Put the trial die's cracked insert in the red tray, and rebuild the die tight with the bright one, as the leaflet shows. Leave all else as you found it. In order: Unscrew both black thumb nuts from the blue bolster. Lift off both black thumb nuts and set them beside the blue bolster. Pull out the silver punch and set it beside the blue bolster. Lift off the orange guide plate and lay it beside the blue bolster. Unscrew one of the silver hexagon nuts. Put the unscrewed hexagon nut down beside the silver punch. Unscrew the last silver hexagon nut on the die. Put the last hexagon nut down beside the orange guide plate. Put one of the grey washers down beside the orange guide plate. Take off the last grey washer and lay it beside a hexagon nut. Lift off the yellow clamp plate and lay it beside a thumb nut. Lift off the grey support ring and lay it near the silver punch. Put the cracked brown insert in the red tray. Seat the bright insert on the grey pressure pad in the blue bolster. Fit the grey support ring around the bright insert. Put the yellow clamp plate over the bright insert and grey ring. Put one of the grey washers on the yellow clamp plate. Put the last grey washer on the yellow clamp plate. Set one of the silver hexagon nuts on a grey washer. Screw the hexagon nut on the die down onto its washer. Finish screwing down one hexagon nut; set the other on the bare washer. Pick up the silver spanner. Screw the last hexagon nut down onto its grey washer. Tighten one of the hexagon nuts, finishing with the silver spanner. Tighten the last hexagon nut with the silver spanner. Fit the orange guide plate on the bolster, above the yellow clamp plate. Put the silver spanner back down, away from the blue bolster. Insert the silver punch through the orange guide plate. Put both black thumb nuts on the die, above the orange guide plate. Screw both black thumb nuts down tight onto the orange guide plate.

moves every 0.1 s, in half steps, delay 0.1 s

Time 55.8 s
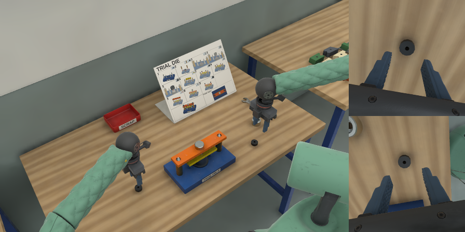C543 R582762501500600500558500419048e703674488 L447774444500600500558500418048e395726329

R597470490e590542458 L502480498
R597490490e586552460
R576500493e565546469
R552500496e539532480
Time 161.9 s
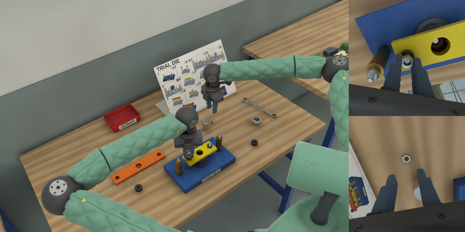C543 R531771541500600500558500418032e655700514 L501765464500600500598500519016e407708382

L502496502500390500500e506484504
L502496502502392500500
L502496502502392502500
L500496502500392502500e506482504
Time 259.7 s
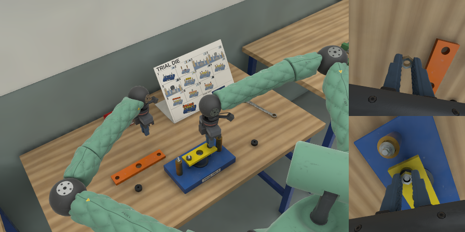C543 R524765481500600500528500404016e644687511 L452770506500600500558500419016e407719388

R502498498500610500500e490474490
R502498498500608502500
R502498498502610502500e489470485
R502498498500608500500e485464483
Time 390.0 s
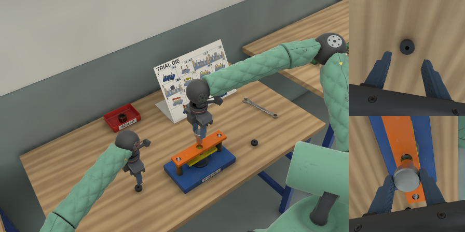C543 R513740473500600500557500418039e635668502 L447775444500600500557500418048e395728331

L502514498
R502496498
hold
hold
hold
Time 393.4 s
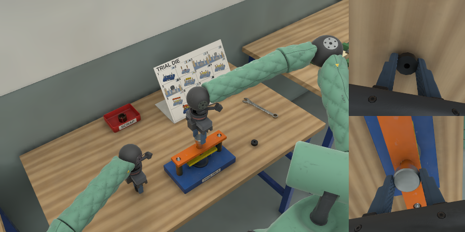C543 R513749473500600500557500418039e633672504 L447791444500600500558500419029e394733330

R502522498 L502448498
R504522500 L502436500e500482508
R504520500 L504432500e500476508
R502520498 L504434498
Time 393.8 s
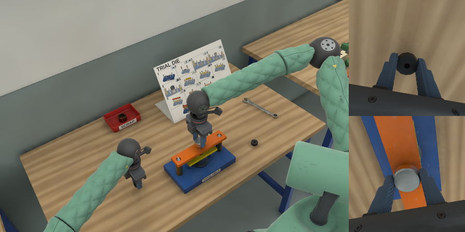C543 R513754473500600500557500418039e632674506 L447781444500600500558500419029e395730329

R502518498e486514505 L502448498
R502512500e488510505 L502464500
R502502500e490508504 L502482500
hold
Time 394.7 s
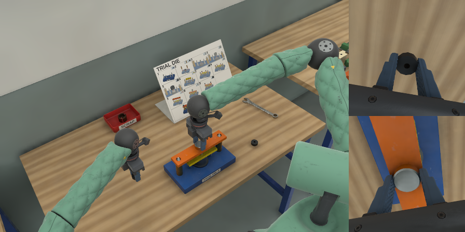C543 R513759473500600500557500418039e631676506 L447770444500600500558500419029e395726330

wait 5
R502496498500500500521
hold
hold
R504498500
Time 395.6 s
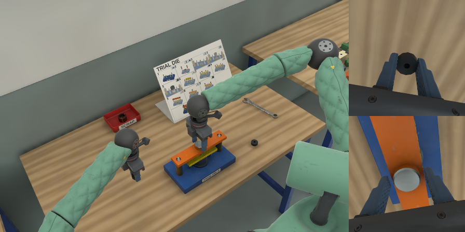C543 R513759473500600500557500418060e631676506 L447770444500600500558500419029e395726330

hold
R504486498
R504466496
R524454507
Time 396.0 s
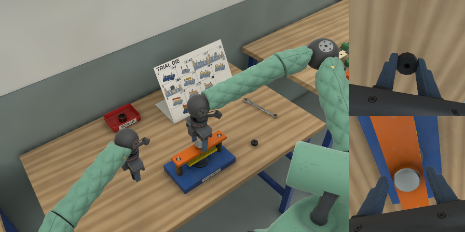C543 R513758473500600500557500418060e632675506 L447770444500600500558500419029e395726330

R555454522500500500488e558494499
R583466534e584502502
R594484540e594514504
R598496544e594522502
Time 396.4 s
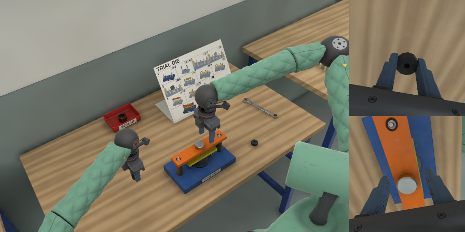C543 R523749477500600500557500418048e645673505 L447770444500600500558500419029e395726330

R596498542500498500500e596526498
R594496540e596528496
R596496540e594530492
R598498540e595532486
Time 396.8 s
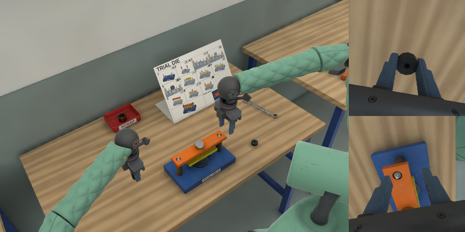C543 R544749487499600500558500418048e669678504 L447770444500600500558500419029e395726330

R596500542e593532482
R594510542
R590526538
R575552531e562550491
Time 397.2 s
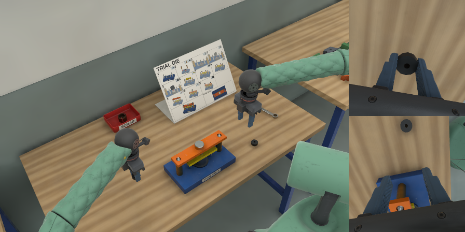C543 R565750496499600500558500418048e691685499 L447770444500600500558500419029e395726330

R553576522e538546498
R531588513e516544507
R514592505e497542516
R504574500e489532518
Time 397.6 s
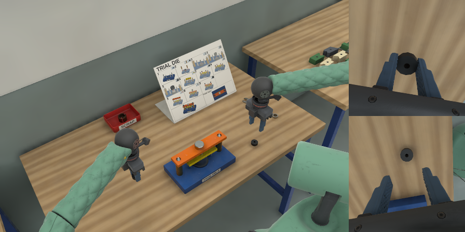C543 R578766502500600500558500418048e703695498 L447770444500600500558500419029e395726330

R502554498e487524513
R502530498
hold
hold
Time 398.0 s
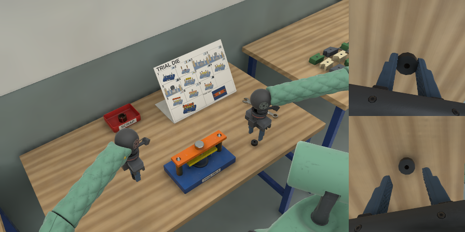C543 R578779502500600500558500418048e702701500 L447770444500600500558500419029e395726330

hold
hold
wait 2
R500498498 L502496498
hold
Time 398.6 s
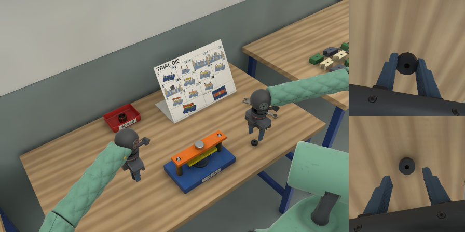C543 R578779502500600500558500418048e702700500 L447770444500600500558500419029e395726330

hold
R502500500
R504516500
R504532500
R504542500
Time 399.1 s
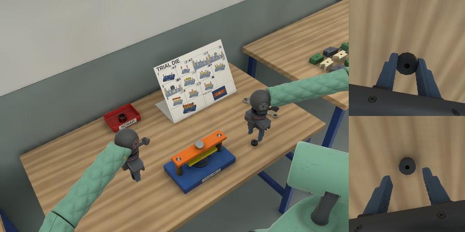C543 R578781502500600500558500418048e702701500 L447770444500600500558500419029e395726330

R504544500
R502534498e490510510
R502524498
R502510498
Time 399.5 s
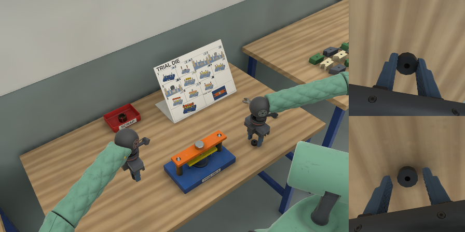C543 R578790502500600500558500418048e701705502 L447770444500600500558500419029e395726330

hold
hold
R502496500500498500460
R502498500500498500460
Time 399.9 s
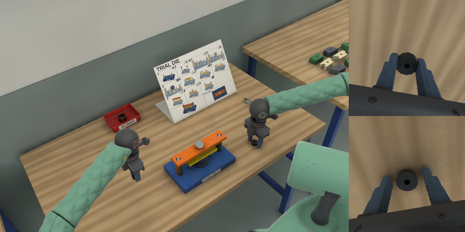C543 R578791502500600500558500418048e700705502 L447770444500600500558500419029e395726330

R500498498500500500460
hold
hold
hold
R502482498 L502480498
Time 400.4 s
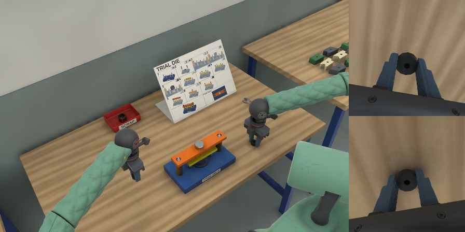C543 R578791502500600500558500419029e700705502 L447770444500600500558500419029e395726330

R502464500500496502500 L504460500502492500500
R502446500500474500500 L508442500502456500500
R504436498500452500500e500480494 L516434503500416500500
R502426498500436500500e502480494 L528440507498404500500
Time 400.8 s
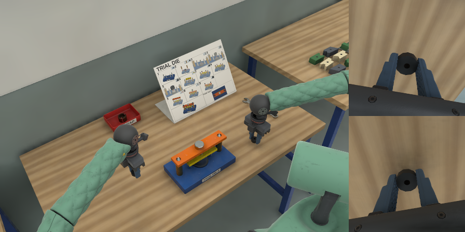C543 R578785502500600500565500424029e701703501 L447763444500600501570500428029e395724330

R502418500500424500500e502480494 L540448512500402500500
R498420498500424500500e496480496 L550462512500406500500
R492418496500424500500e488478499 L555474514500406500500e508472552
R480422491500422500500e476478505 L561482517500406500500e506472556
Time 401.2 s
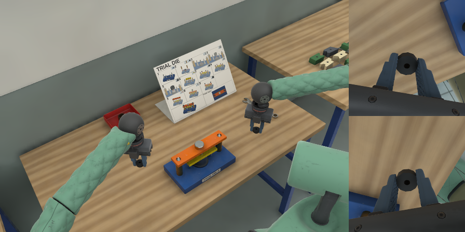C543 R578768502500600500595500468029e703698499 L455752446500600500600500493029e395719337

R465432486500422500500e457478514 L561490517500406500500e507476558
R449442482500420500500e441478521 L563496517500404500500e507480558
R437460477500420500500e429484529 L563498517500404500500e511478559
R429480475500422500500e420492533 L561498515500408498500e514478557
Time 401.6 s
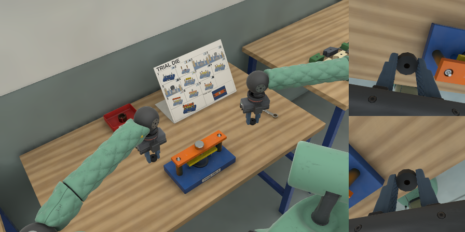C543 R570753500500600500596500528029e696692500 L468750450500600500579500561029e397713348

R425492473500424500500e414498532 L561498515500408498500e514476557
R425494473500424502500e415504530 L561496517500406500500e515474559
R423496473500422502500e411508530 L563496517500406500500e517474561
R425498475500422502500e411510528 L556496512502420500500e518478551
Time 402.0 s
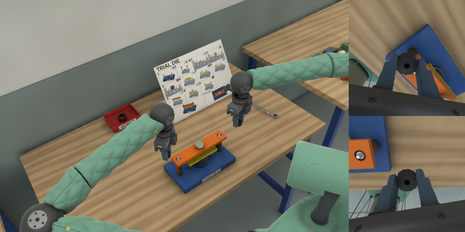C543 R553750494500600500564500577029e678691507 L482750454500600500519500598029e400706359

R427498473500426502500e415512524 L544496510502436500500e514484539
R443496477502442502500e431514517 L526496505500462500500
R463498484502460500500e453516514
R482498493500478500500e474510509
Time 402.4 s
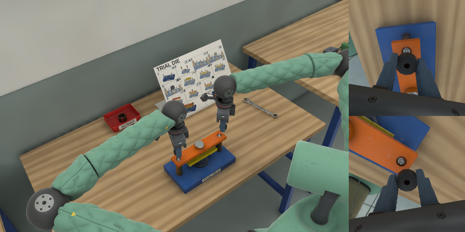C543 R538750489500600500515500599029e661691511 L491750457500600500472500596029e403701367

hold
hold
hold
R502512498500502500500 L502512498500494500500
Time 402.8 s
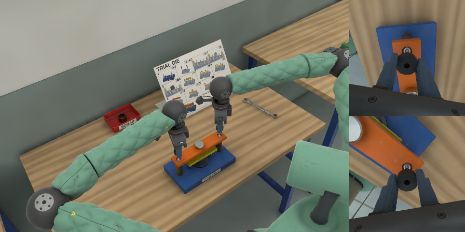C543 R535751488500600500506500600029e659692512 L491750457500600500471500596029e403701367

R500524498 L502526498500488500500
R500528498500502500500 L502528500500490500500
R502522498 L502522500
R504516498 L502516498
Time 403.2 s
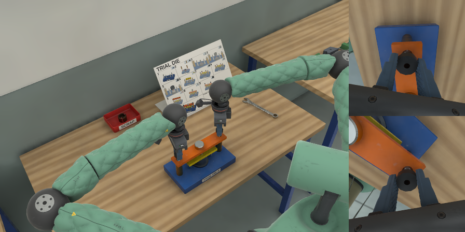C543 R535755488500600500507500600029e658694513 L491755457500600500466500594029e403703367

R504510500500508502500 L502510498502506500500
R502504500500546502500e496494498 L502504498502544500500
R502500498500586500500 L502500498500586500500
R502500498500604500500e494480494 L502500498500604500500e499518512
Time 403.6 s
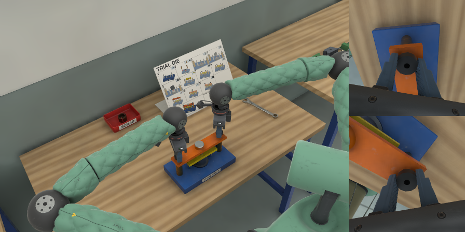C543 R535758488500600500522500598029e658694512 L491758457500600501479499598029e402706367

R504500498500608500500 L502500498500610500500
R504500498500608500500e494476492 L502500498500608502500
R504500498500606500500 L502500498500606502500
R504500498500608500500e492474492 L502500498500608500500e502520510
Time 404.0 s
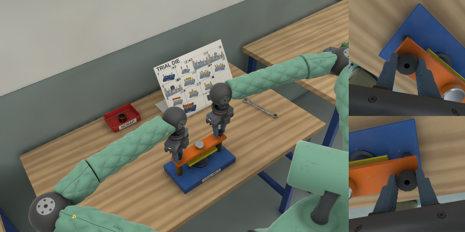C543 R535758489500600500585500552029e658688510 L491758457500600500556500583029e402709368

R504500498500608500500 L502500498500610500500
R504500498500608500500e492472490 L502500498500610502500
R504500498500608500500 L502500498500608502500
R504500498500610500500e491468488 L502500498500608500500e502518508
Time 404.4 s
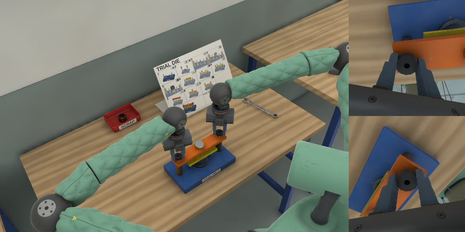C543 R535758489500600500597500474029e658681507 L491758457500600500599500516029e401713369

R504500498500608502500 L502500498500608502500
R502500498500608500500e487468485 L502500498500610502500
R502500498500604500500 L502500498500606500500
R502500498500606502500e487466483 L502500498500608500500e500518510
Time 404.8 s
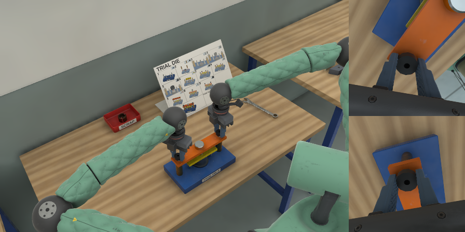C543 R535758488500600500546500411029e657672504 L491758457500600500579500439029e401716370

R502500498500608500500 L502500498500608502500
R502500498500608500500e481462479 L504500498500610500500
R502500498500606502500 L502500498500606500500
R502500498500606500500e479460477 L502500498500606500500e502516508
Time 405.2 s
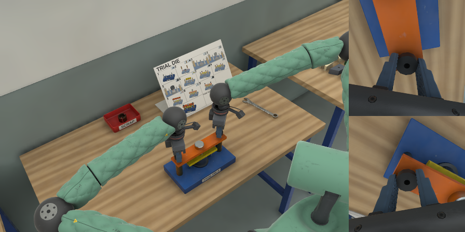C543 R535758488500600500466500406029e655663498 L491758457500600500509500400029e401719371

R502500498500606500500 L502500498500606502500
R502500500500606500500e473458473 L502500498500606500500
R502500500500606500500 L502500498500606500500
R502500500502608500500e468452465 L502500498500608500500e502516508
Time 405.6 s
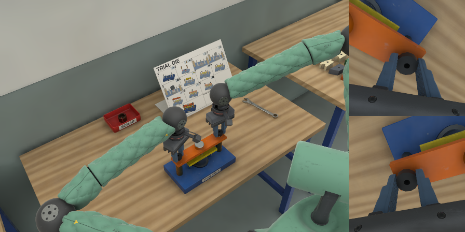C543 R535758488500600500409500459029e651653492 L491758457500600500434500425029e401722372

R504500500500606500500e464450460 L502500498500606500500
R504500500500604500500 L502500498502606500500
R504498500502608500500e456450452 L502496498500610500500
R504494500502608500500e452446446 L502492498500608500500
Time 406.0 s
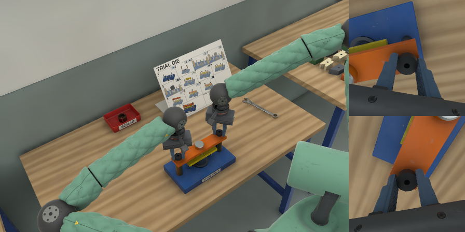C543 R535758488500600499408500539029e645641482 L491758457500600500400500496029e401725372

R504492500502574500500 L502492498500574500500
R504492500502530500500 L502492498500530500500
hold
hold
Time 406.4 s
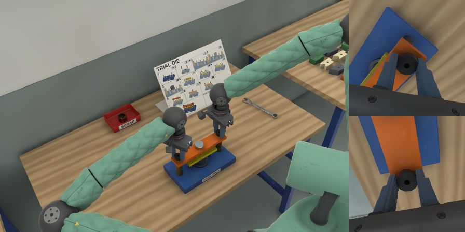C543 R535758488500600500442500581029e640632473 L491758457500600500413500549029e401727373

R504496498500500500500 L504496498500500500500
hold
hold
hold
R504498498500500500500
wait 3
R504498498500498500510 L502496498500500500510
hold
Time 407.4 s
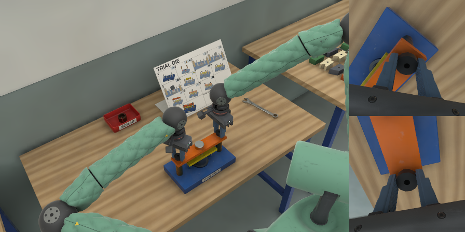C543 R535758488500600500443500582029e640632473 L491758457500600500413500550029e401727373

hold
hold
R500496500500496500500 L502498500500496500500
R502496500502462500500 L502498500500464500500
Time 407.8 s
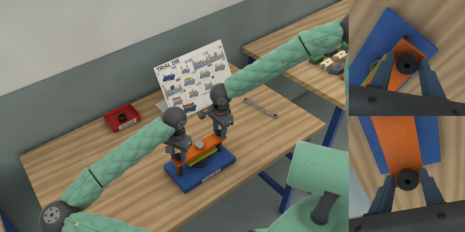C543 R535758488500600500442500582039e640632473 L491758457500600500413500550039e401727373

R504498500502420500500e522550553 L502498500500422500500
R506498502500398500500 L504496500500400500500
R504498500500396500500e523566561 L504496498500396500500e500488500
R502498498500394500500e518562555 L504498498500392500500
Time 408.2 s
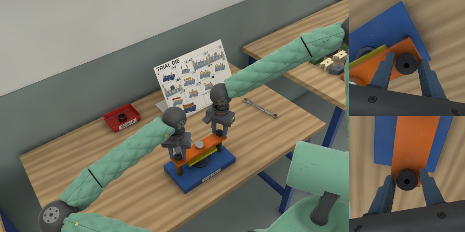C543 R535758488500600500410500543039e646640482 L491758457500600500400500502039e401726373

R502496496500392500500e514562551 L502496498500392500500
R502498498500390500500 L500498498500392500500
R502500498500390500500e512564547 L502498498500390500500
R502500500500390498500 L504496498500390500500
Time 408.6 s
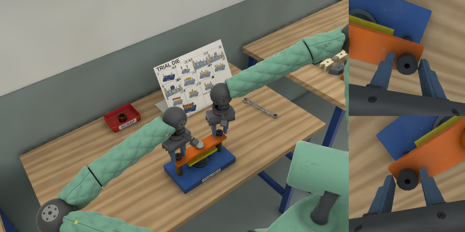C543 R535758488499600500407499464039e652652492 L491758457500600500430500429039e401723372

R502496498500392500500e504556538 L502496498500392500500e502486500
R502498498500394500500 L502498500500392500500
R502498498500392500500e503552532 L504496500502390500500
R502498498500392500500 L502496498500392500500
